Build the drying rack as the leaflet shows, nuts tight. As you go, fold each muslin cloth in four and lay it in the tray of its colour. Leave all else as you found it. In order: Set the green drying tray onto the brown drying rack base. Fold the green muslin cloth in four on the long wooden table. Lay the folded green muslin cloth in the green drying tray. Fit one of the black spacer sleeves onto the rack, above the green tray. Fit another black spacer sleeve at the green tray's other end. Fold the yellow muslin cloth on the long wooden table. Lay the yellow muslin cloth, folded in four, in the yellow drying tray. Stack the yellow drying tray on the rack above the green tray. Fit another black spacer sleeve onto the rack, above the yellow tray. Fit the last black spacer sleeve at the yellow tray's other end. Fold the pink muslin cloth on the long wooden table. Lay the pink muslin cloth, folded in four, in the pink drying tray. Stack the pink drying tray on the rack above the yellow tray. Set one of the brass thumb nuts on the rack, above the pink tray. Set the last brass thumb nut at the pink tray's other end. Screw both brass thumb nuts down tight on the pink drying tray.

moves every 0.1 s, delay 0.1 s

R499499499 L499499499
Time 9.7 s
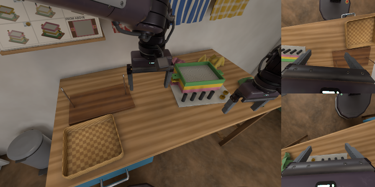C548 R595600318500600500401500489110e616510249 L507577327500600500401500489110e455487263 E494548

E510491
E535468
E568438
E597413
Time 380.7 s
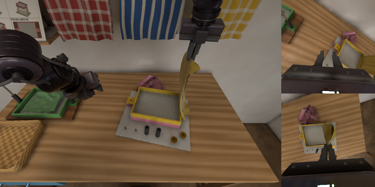C547 R545561349505599510598497479004e576491273 L456592338515582555591467525027e380539269 E500547

R488510501499500500500
R488511501e489503509
R488511501499500500500
R488510501499500500500
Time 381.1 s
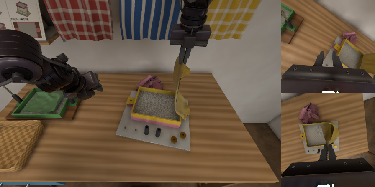C547 R539566350506599508598496478004e572493277 L456592338515582555591467525027e380539269 E500547

R488510502
R488511502499500500500
R488511501
R488511501
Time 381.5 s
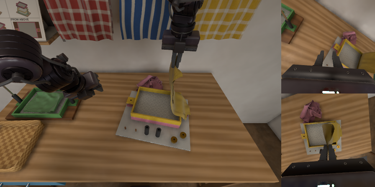C547 R533571352507600506598495478004e568495280 L456592338515582555591467525027e380539269 E500547

R488510501500500500500
R488510502
R488510502
R488511501499500500500
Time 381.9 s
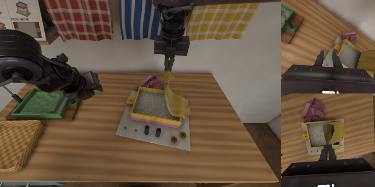C547 R528576353507600506597495478004e564497284 L456592338515582555591467525027e380539269 E500547

R488510501
R488510502
R488510502
R488511501500500501500
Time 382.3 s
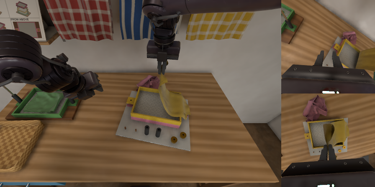C547 R521581354507600505597494478004e560500287 L456592338515582555591467525027e380539269 E500547

R488510501
R489510502
R488510502500500500500
R487510501
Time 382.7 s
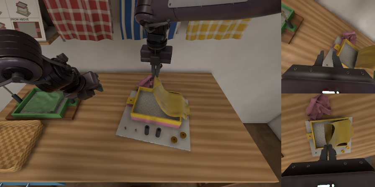C547 R516585355506600504598495479004e557503290 L456592338515582555591467525027e380539269 E500547

R486509502500500501500
R487508502
R487508502501500502500
R486508501
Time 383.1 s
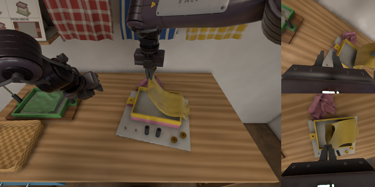C547 R510590357506600504598495479004e552506293 L456592338515582555591467525027e380539269 E500547

R486508502500500502500
R486508502
R487508502501500501500
R488507502501500501500
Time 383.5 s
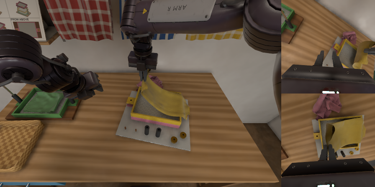C547 R503594358503600504598498479004e548510295 L456592338515582555591467525027e380539269 E500547

R489506501
R491505500500500501500
R494504500
R498502500500500501500
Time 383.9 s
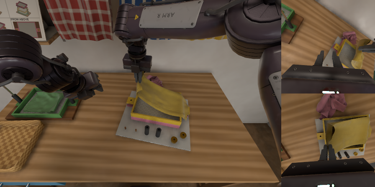C547 R498597359502600505598499479004e544513296 L456592338515582555591467525027e380539269 E500547

R500500499
hold
hold
hold
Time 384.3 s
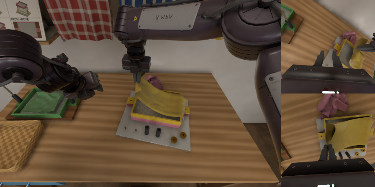C547 R496598359501600505598500479004e544514296 L456592338515582555591467525027e380539269 E500547

hold
R502499499
hold
R502499498
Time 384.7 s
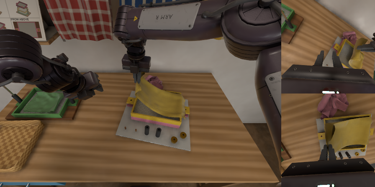C547 R497598359502600505598500479004e544514296 L456592338515582555591467525027e380539269 E500547

hold
hold
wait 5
R500500499
R498502500501500501500
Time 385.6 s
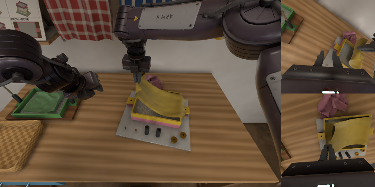C547 R497598359501600505598500479004e544513296 L456592338515582555591467525027e380539269 E500547

R496503500
R495504500500500501500
R494505500500500501500
R494506500500500502500
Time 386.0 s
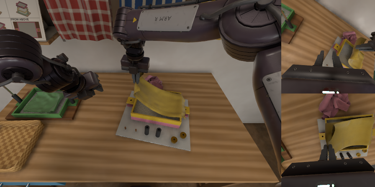C547 R495599360500600505598501479004e543515297 L456592338515582555591467525027e380539269 E500547

R493506500
R493506501501500502500
R493506501
R494506500501500502500
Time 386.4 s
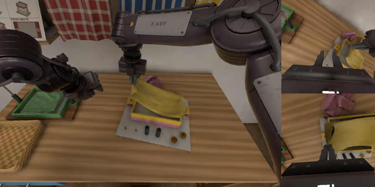C547 R491602361498600506598503479004e542517298 L456592338515582555591467525027e380539269 E500547

R493506500
R493505501500500502500
R492505501500500502500
R492504501501500503500
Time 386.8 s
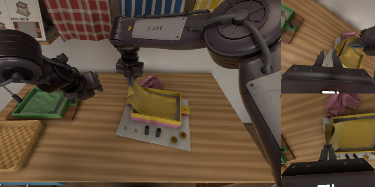C547 R488605362496600506598506479004e540520299 L456592338515582555591467525027e380539269 E500547

R493503501
R494503501501500502500
R495503500501500502500
R497502499
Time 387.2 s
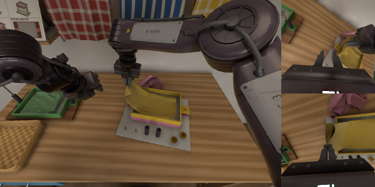C547 R484607363493599507597509479004e539522300 L456592338515582555591467525027e380539269 E500547

R499500499500500501500
hold
hold
hold
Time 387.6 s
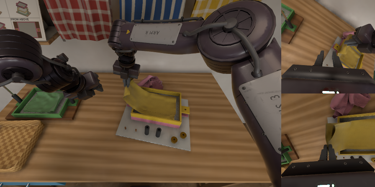C547 R483608363491599507597510480004e539523300 L456592338515582555591467525027e380539269 E500547

R497499499500500501500
R494499500500500502500
R497497499501500503500
R502494498501500503500
R509490498501500503500
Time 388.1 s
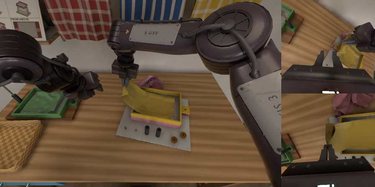C547 R481607363489599508597513480004e540523300 L456592338515582555591467525027e380539269 E500547

R514488497500500503500
R517488496500500502500
R517489495500500502500
R518490495501500502500e521491497
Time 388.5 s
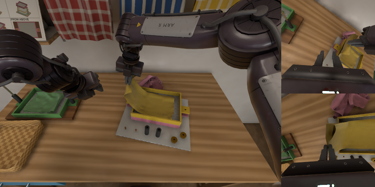C547 R485603363485598508597517480004e548519300 L456592338515582555591467525027e380539269 E500547

R519492495501500503500e522492497
R519493495500500503500
R519493495500500503500
R519493495501500503500
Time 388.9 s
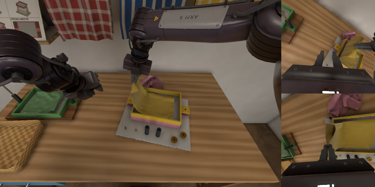C547 R493599361481598509596521480004e558515299 L456592338515582555591467525027e380539269 E500547

R519494495501500503500
R518499495501500504500
R518504495501500505500
R518506495501499506500
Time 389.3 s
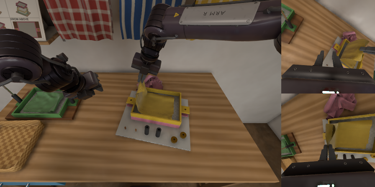C547 R501597359476597511595526481004e570514297 L456592338515582555591467525027e380539269 E500547

R518506495501499506500
R518506495501500506500
R518506495501500506500
R517507496501500505500
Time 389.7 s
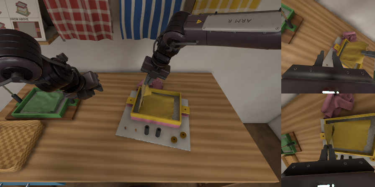C547 R507600358469594512593533482004e583518295 L456592338515582555591467525027e380539269 E500547

R516510495501500505500
R515511496501500505500
R515511496501499506500
R514511496501499506500
